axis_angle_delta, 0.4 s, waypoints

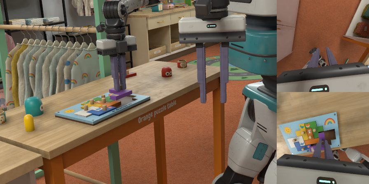R 473 -202 67, 0 0 -100, -95 -32 0, 12. L 369 362 173, 0 0 -100, 91 -42 0, 29. Camera 692 1131 430, -20 -94 -28, -97 23 -7

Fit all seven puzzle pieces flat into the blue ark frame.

right position: 0.0 0.0 -1.4; rotation: 0.25 -0.06 -0.97 0.5; gripper: 0.0
left position: 0.1 -0.1 0.0
